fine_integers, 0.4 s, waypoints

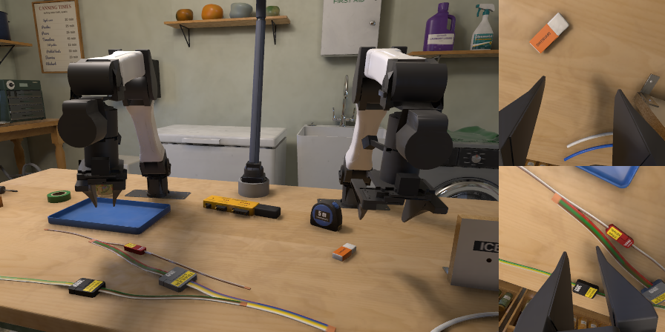R 412 -252 107, -1 -9 -100, -48 87 -7, 30. L 397 293 105, -12 -2 -99, -3 100 -2, 75. Camera 985 130 333, -96 -14 -24, -15 99 0
41223,-25240,10665,7698,-30074,1234,3023,39680,29322,10461,485,-30214,273,7500

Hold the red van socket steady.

42553,-18911,8710,15201,-26550,2051,3023,39681,29321,10461,484,-30214,273,7500
